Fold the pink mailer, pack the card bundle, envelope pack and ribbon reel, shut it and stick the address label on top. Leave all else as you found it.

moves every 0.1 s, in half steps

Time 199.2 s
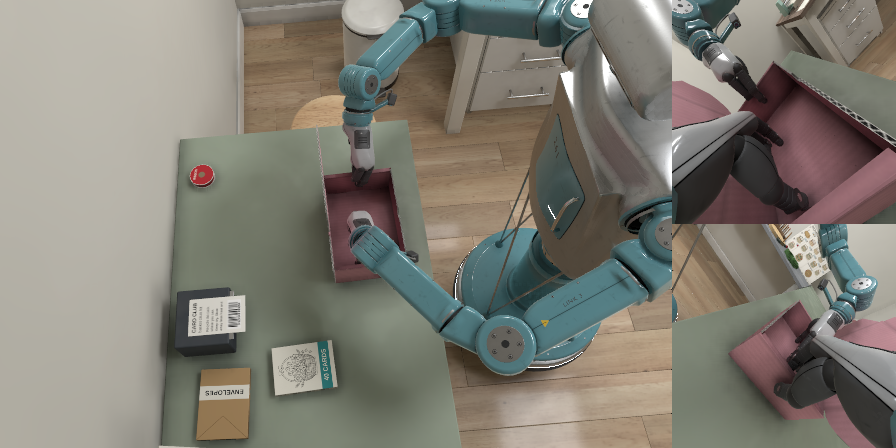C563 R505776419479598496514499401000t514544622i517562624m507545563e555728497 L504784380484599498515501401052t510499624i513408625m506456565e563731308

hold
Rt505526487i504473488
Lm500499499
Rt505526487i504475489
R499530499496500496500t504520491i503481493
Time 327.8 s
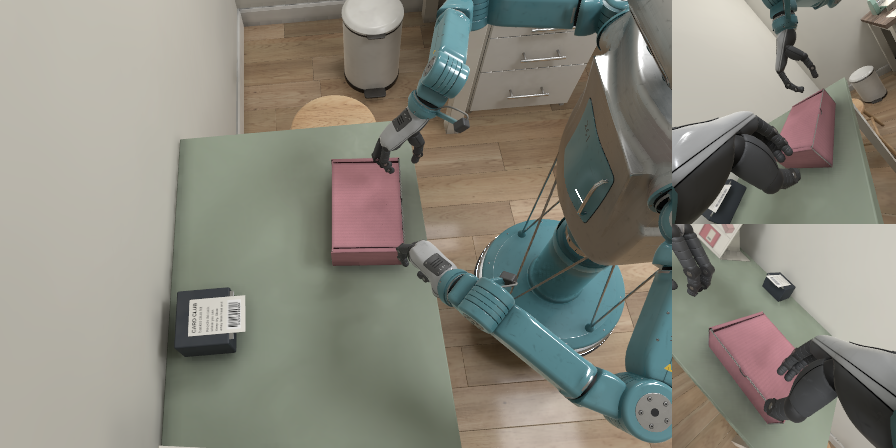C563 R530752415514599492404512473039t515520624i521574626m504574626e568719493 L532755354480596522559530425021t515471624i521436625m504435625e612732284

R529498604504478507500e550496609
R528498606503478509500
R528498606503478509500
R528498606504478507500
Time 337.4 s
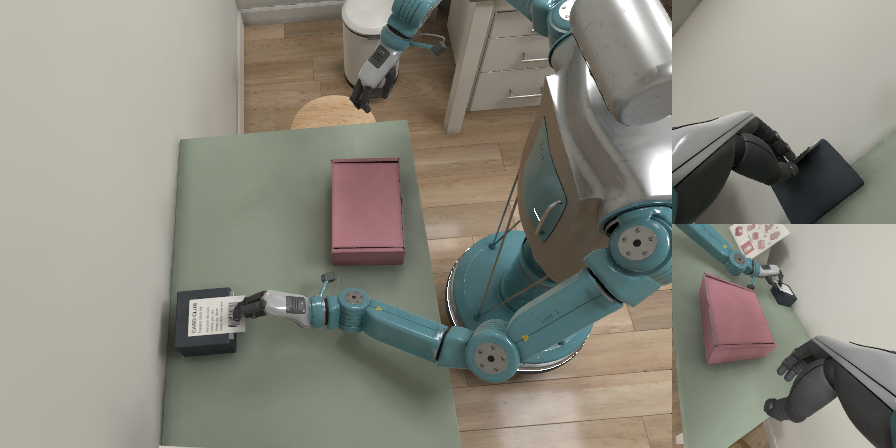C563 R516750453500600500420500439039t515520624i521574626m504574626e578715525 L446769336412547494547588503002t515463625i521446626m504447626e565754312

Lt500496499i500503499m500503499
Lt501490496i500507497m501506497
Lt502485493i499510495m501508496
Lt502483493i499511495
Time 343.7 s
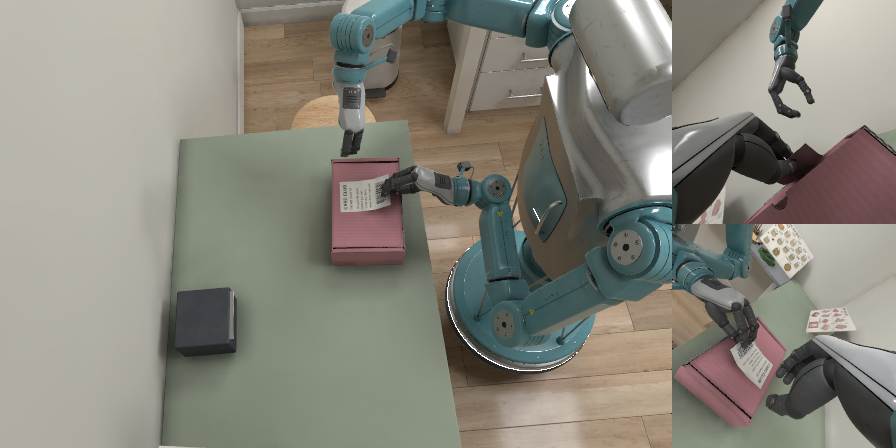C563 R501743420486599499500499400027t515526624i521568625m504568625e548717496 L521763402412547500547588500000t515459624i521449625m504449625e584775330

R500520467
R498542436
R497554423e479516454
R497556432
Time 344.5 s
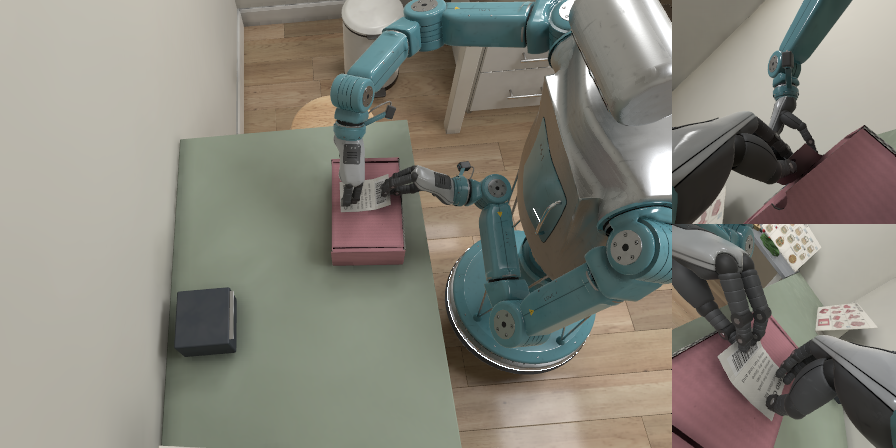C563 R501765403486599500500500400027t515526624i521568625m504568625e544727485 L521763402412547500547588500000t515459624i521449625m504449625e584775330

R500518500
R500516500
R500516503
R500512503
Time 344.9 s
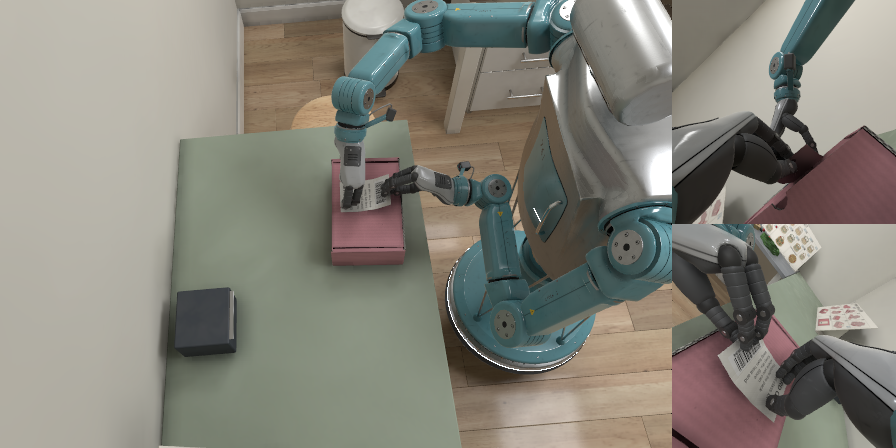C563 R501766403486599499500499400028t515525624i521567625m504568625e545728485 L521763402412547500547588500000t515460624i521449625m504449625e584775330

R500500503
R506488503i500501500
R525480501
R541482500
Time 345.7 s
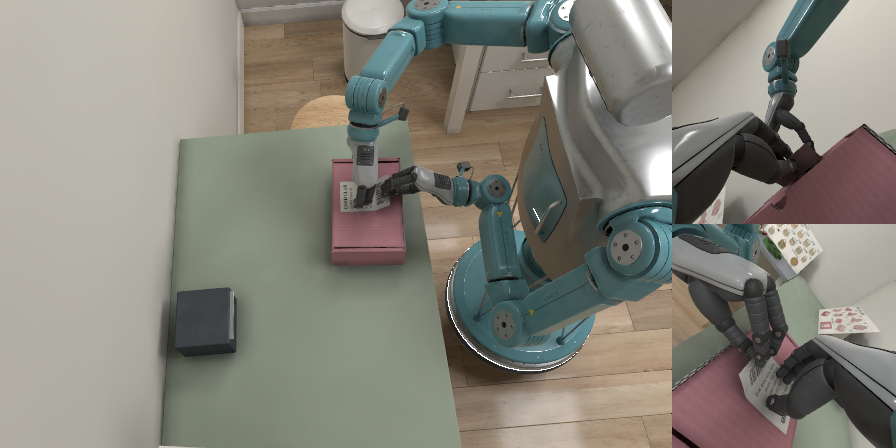C563 R507766403486599499500499400027t515525624i521568625m504568625e546728488 L521763402412547500547588500000t515460624i521449625m504449625e584775330

R500524503503500500500
hold
hold
Ri500501501 Li500509497m500504498
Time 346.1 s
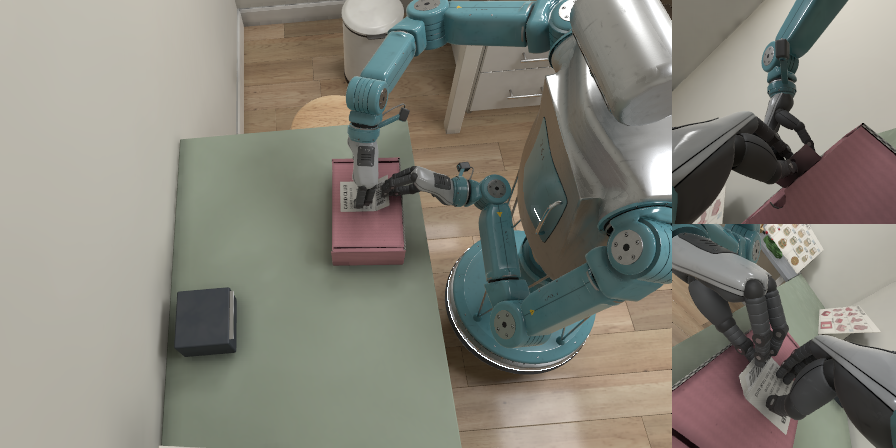C563 R507766403485599499500499400028t515525624i521567625m504568625e546729488 L521764402412547500547588500000t515461624i521450624m504449625e584775330

Rt501501500 Lt501489496i500507497m500503498
L501494501t500496499i500502499m500501499
Ri501502501 L501492501t500501500i499499500m500499500
Lt500501500i500498500
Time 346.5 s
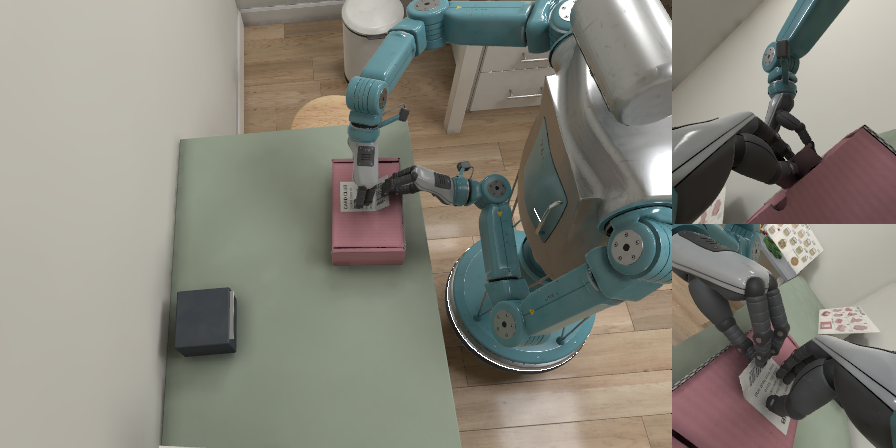C563 R507766402485599499500499400028t515525624i521567625m504568625e546729488 L521763402412547500547588500000t515463625i521449625m504449625e584775330

Lt500501499i500497500m500497500
Lt500501499i500497500m500497500
Lt500503499i499494500m500492500
Lt500505499i500492500m500491500
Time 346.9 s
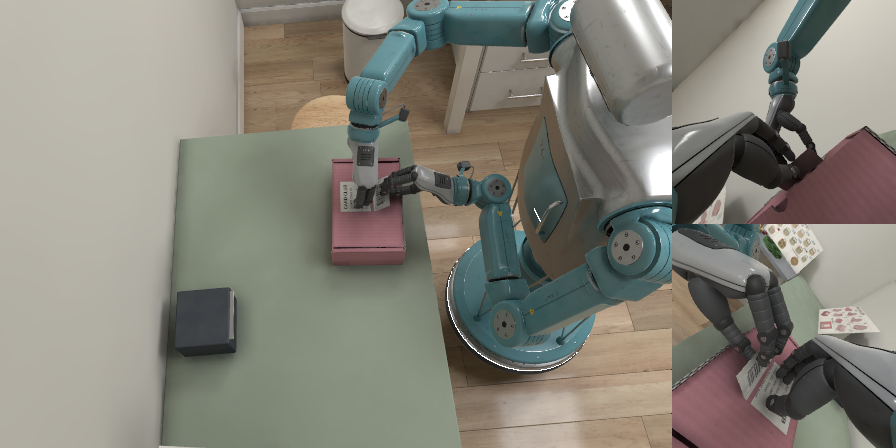C563 R507766402485599499500499400028t515525624i521567625m504568625e546729488 L521763402412547500547588500009t515468625i521445624m504444625e584775330

Rt501502501i500503502 Lt500505499i500492500
Li500495501
L500500500500502500500i500497501
Rt501502500 L504498499500506500500
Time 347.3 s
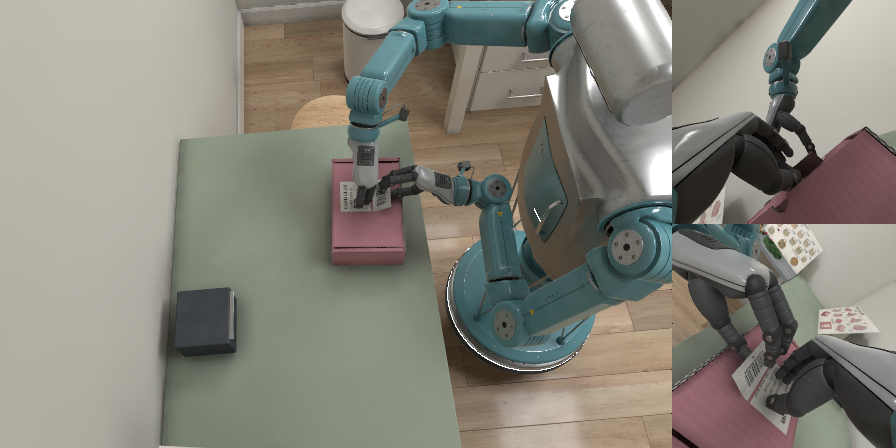C563 R507766403485599499500499400027t515526625i521567626m504568625e546729488 L521763402412547501547588500020t515473624i521438625m504438625e584774330

L507496496499510499500
Ri501504500 L510496496500514500500t500497499
Rt501502499 L514496495500516500500m500499500
Ri501504500 L517496495500516500500t499495499
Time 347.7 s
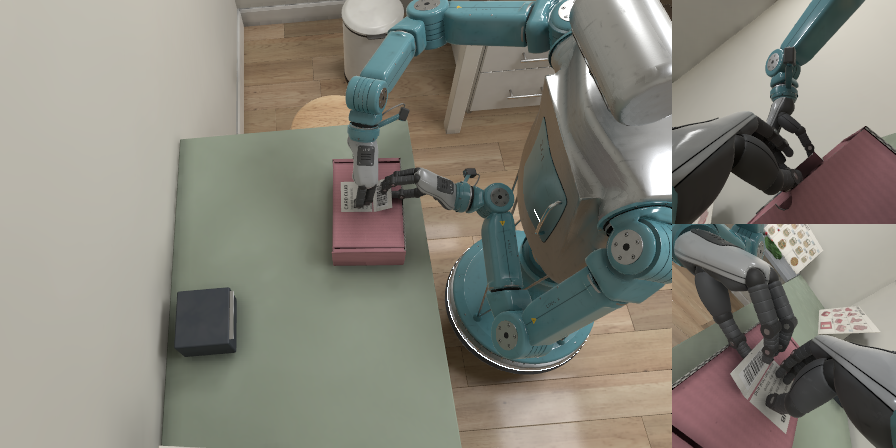C563 R507766403486599499500499400027t516527625i522568626m504568625e546729488 L523762402412547509547588494021t516474624i521438625m504438625e584773324

Ri500504500 L520496495501518499500
Rt499500500 L520498495501522499500t500494499
Ri499503501 L523498495500524500500t500494499
Rt498499500i499502501 L527496491500528500500e496474440
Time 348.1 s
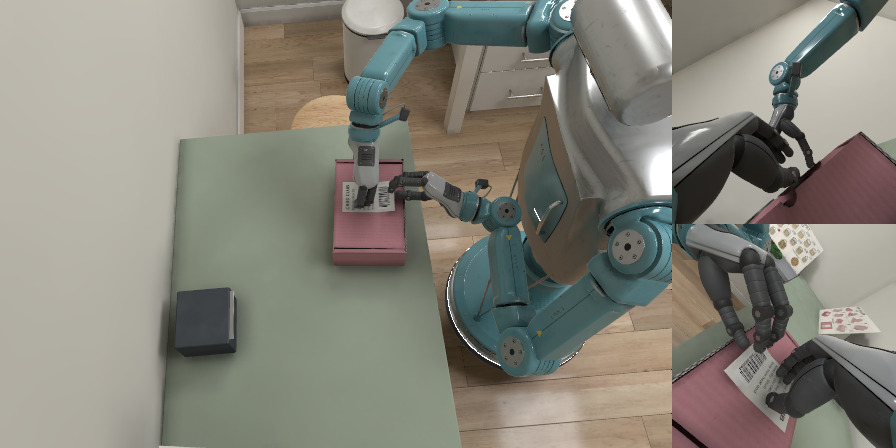C563 R508766402486599499500499400026t517527624i522569625m504568625e546729488 L528762401415547524545588487016t515469624i521438625m504437625e585771315

Rt498498500i499501501 L522500488500530497500t500499500
L523502489500520497500
Rt498498500 L526502495t500501501
L516502499
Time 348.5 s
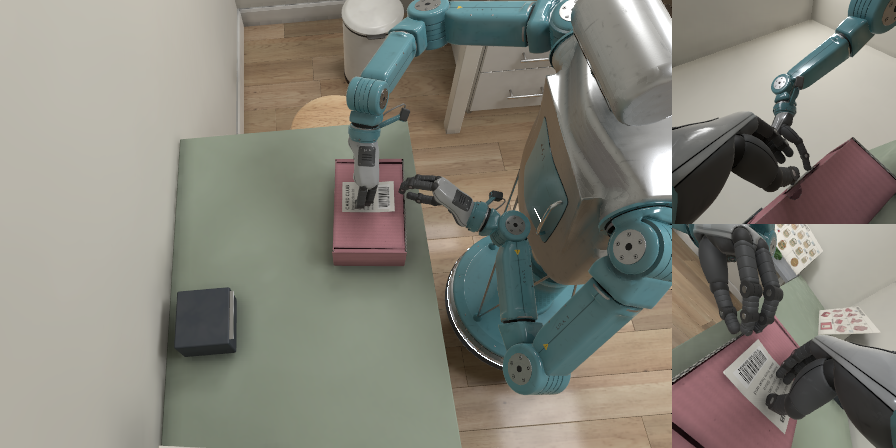C563 R508766402486599499500499400027t516526624i521568625m504568625e547729488 L533762400419548534544588482016t515469624i521438625m504437625e585767306

hold
Rt498498501
hold
Ri500502501
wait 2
Rt497497501 L496502501
hold
L497502500
Rt497496500
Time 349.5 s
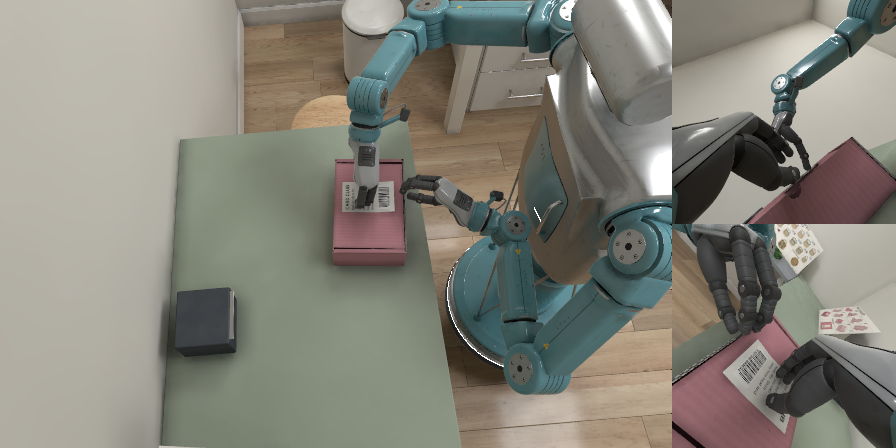C563 R508766402486599499500499400026t516527625i521568626m504568625e546729488 L533762400418547533544588482016t515469625i521438625m504437625e586768306

L497502500500500500500
hold
Rt498497500
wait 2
R496504504503504500500t500498500 L494486467500504500500t500506500i500494500m500495500
R503486503503506500500 L489472436500508500500t500511500i500489500m500489500e503450421
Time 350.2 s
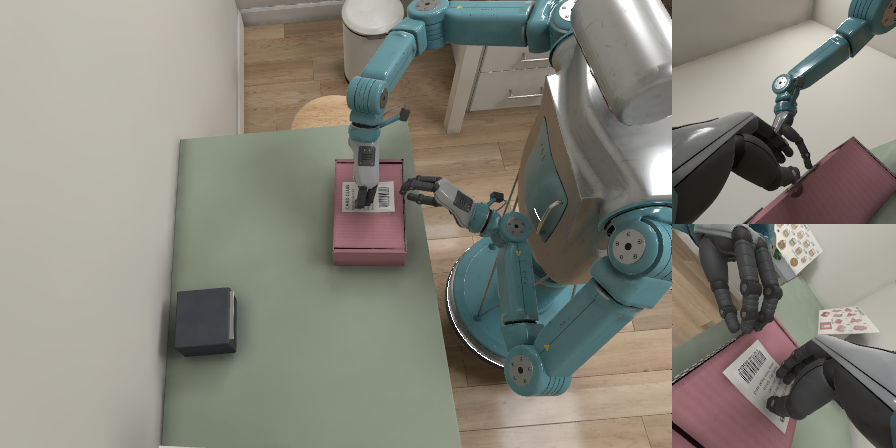C563 R508766402486599499500498400029t513524624i521568626m504568625e547729488 L533762399419547534544588482016t515469625i521438625m504437625e586766303

R527480499503504500500t501501500i500501500 L487470422500510500500t500513500i500487500m500488500e507434408
R552484497t502502500i500499499 L486474423500510500500t500509500e517430413
R542504499i500498499 L483480423i500496500e527432420
R518518499 L479488421500504500500e532432429
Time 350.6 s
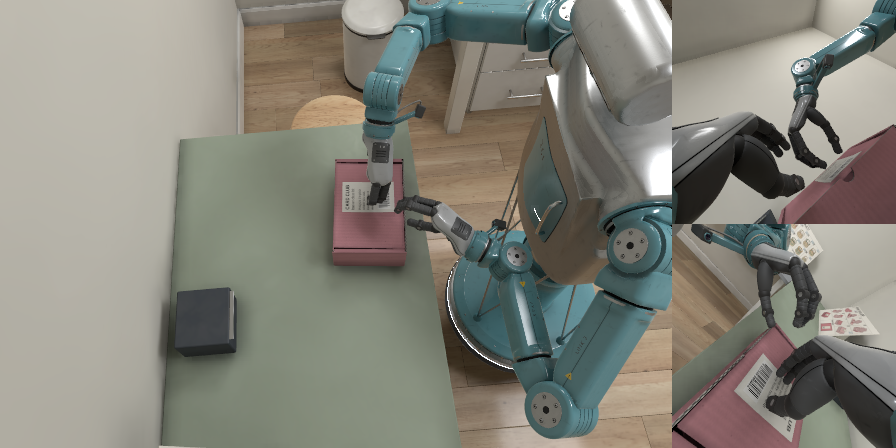C563 R515764403486599500497500400029t515525624i521569625m504568625e548728491 L530755381421548539543588479042t515482625i521424625m504425625e590751284

R504524499 L476492421e536432436
R500522500t500501500 L476492421500502500500e539434445
R500512500 L476492421500502500500e540436452
Re500496503 L473492421e538440462
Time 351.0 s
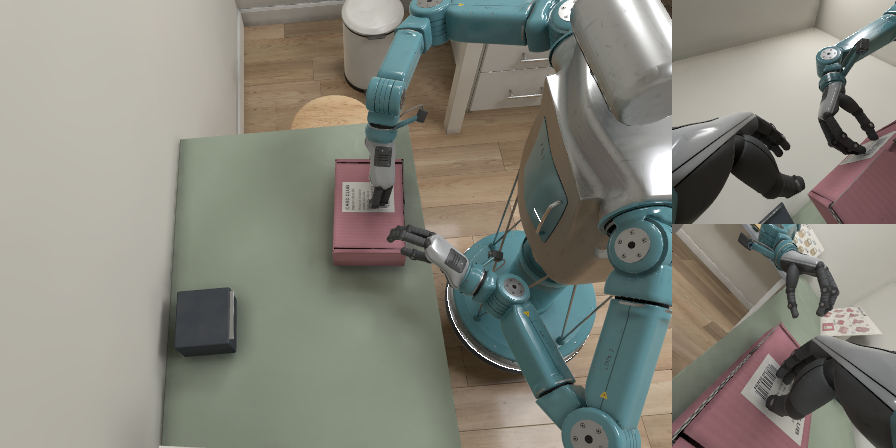C563 R516766402486599500497499400028t515525624i521568625m504568625e548729491 L525753364422548541542588478043t515482625i521424625m504425625e598737272

R499496501 L469490423e535444470
R504484502 L469490425500498500500e530450477
R524478499 L469488425
R545486499 L470486424501496501500
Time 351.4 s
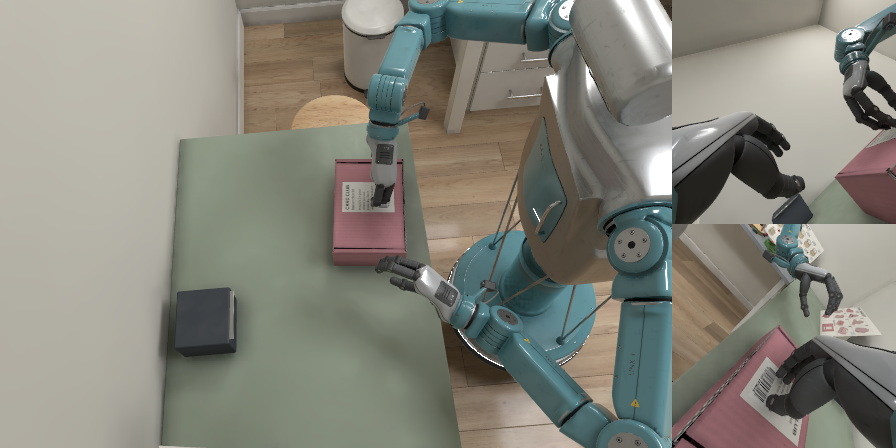C563 R517764402486599500497500400027t515526624i521568625m504568625e548727492 L519751349422548541542588478043t515482625i521424625m504425625e605725266

R537504498 L470486424
R518518499 L471488431
R504524499 L482494457500498500500
R500520500
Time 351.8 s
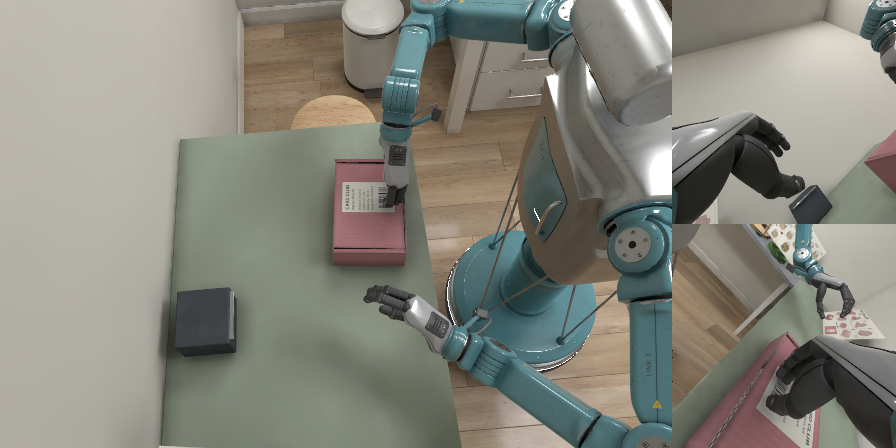C563 R523766402486599500497500400027t515526624i521568625m504568625e549729494 L513748333421547539542588479043t515482625i521424625m504425625e610719264

R500512500
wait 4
Rt501500500i501501501
L500500500
hold
R500510503 L500500500
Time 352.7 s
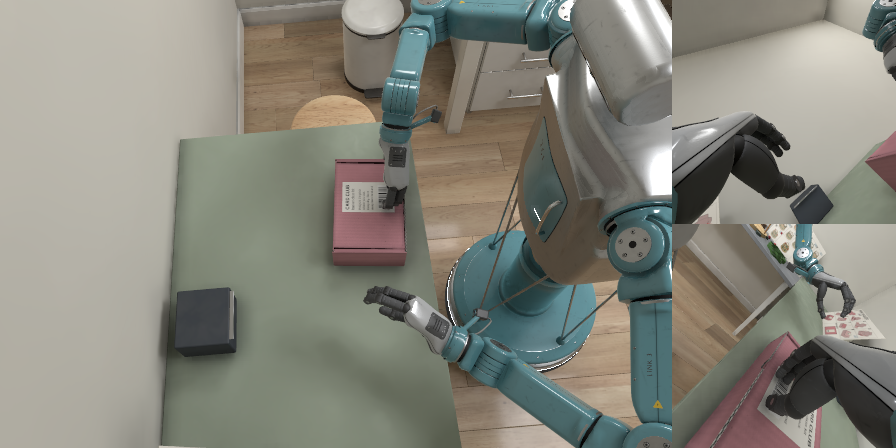C563 R523767402486599500497499400027t515525624i521567625m504568625e549729494 L513748333421547539542588479043t515482625i521424625m504425625e610719264

Ri500502501
hold
R500488503t500494500i500509501m500505500 Lt500505500i500495500m500495500
R498450504t500488500i500516500m500511500 Lt500510500i500490500m500490500
R499420517t500484500i500518499m500516500 Lt500515500i500485500m500485500
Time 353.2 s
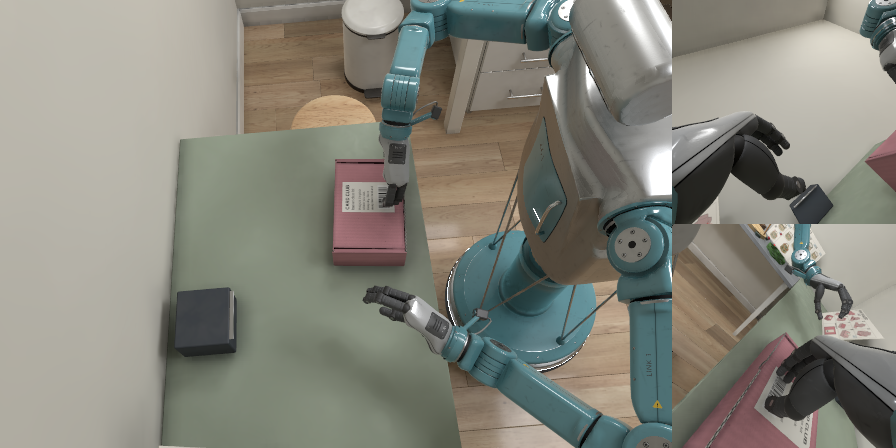C563 R523764402486599500497500400033t515523624i521572626m504570625e549727494 L513749333421547539542588479047t515484625i521422625m504422625e610719264

R506422541t500482500i500516499m500518500 Lt500518500i500483500m500483500
R509440568t500482500i500515500m500518500 Lt501517499i500485500m500482500
R509458585t500482500i500515500m500518500 Lt501516498i500485499m500484500
R508468591t500483499i500513500m500517500
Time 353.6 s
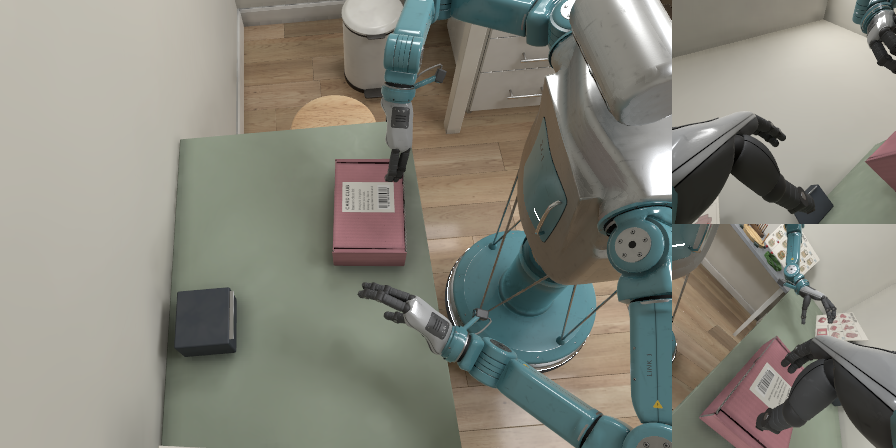C563 R524749413486599500497500400075t515502625i521593626m504592626e553720504 L513748333421547539542588479087t515504624i521402626m504402625e610719264

R508470591t500489498 Lt500506499i500494499
R510470589i500506498
R508470591i500503499
R506476571e547478541
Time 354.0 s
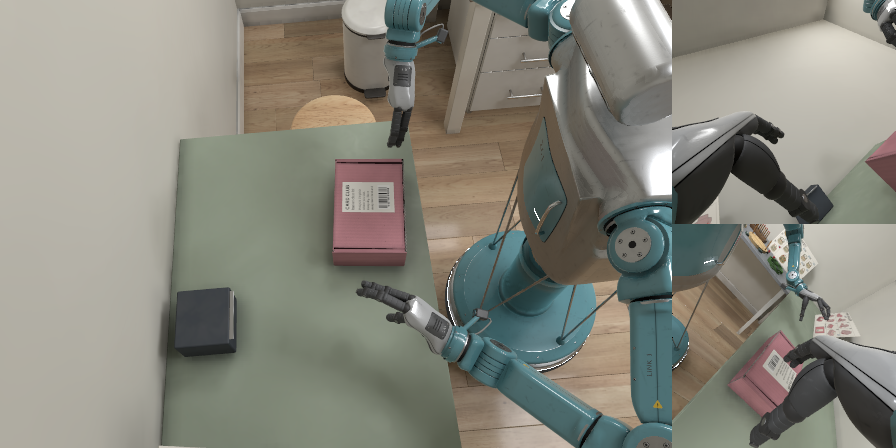C563 R526742435486599500498500400096t515489623i521605624m504606626e565717517 L513748333421547539542588479096t515512623i521395625m504394625e610719264

R505490534
hold
R499502499
hold
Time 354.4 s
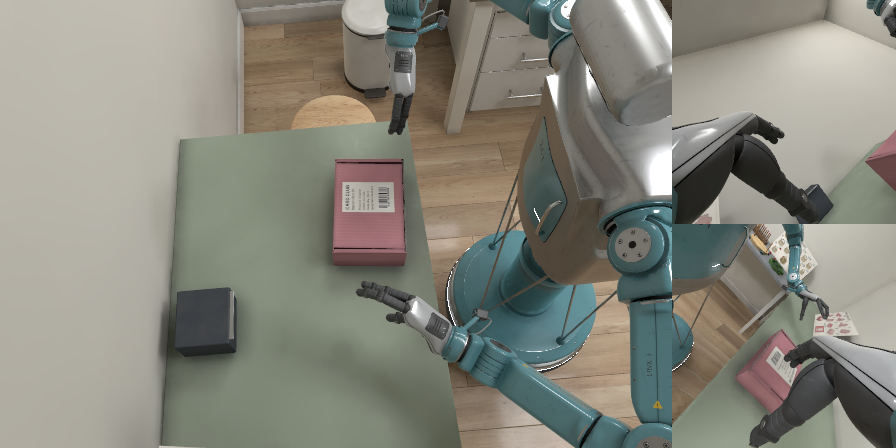C563 R526740440486599500498500400096t515488623i521606624m504606626e569715520 L513748333421547539542588479096t515512623i521396625m504394625e610719264

hold
hold
hold
hold
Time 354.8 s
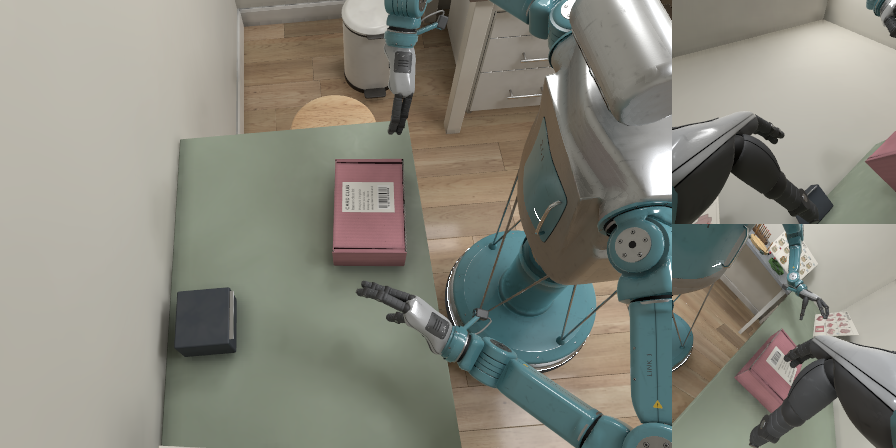C563 R526740440486599500498500400096t515488623i521606624m504606626e568715519 L513748333421547539542588479096t515512623i521396625m504394625e610719264

hold
hold
hold
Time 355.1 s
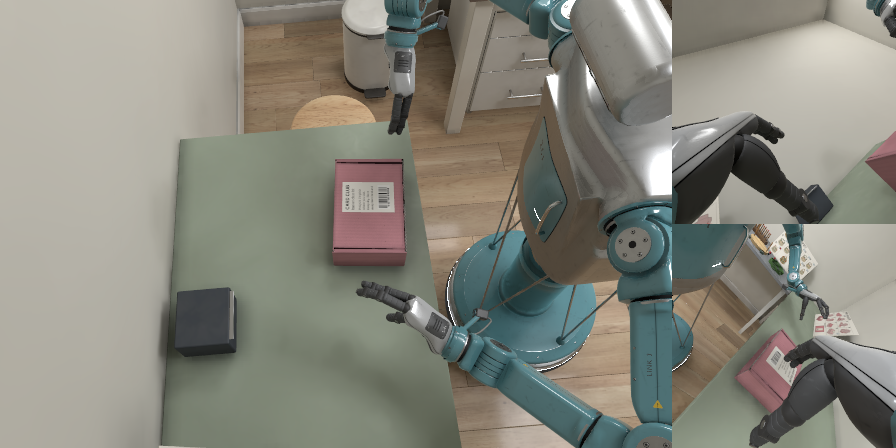C563 R526740440486599500498500400096t515488623i521606624m504606626e568715519 L513748333421547539542588479096t515512623i521396625m504394625e610719264

hold
hold
hold
hold
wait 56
done
